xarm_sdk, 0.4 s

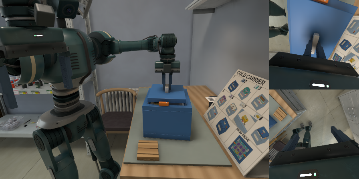R 354 -325 350, 0 0 -100, 0 -100 0, 110. L 436 206 213, -1 -1 -100, 95 30 -1, 15. Base. Camera 676 -506 445, -48 82 -31, 87 49 -5
right.set_servo_cartesian([354.0, -324.8, 349.7, -180.0, 0.1, 0.1])
right.set_gripper_position(850)
left.set_servo_cartesian([435.6, 206.1, 213.3, -179.6, 0.3, 107.7])
left.set_gripper_position(119)
base.move(0.0, 0.0, 0.0)

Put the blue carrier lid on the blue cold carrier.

right.set_servo_cartesian([353.8, -325.1, 349.6, -180.0, 0.1, 0.1])
left.set_servo_cartesian([435.7, 206.8, 208.7, -179.7, 0.3, 107.7])
left.set_gripper_position(0)
base.move(-0.2, 0.1, 0.0)
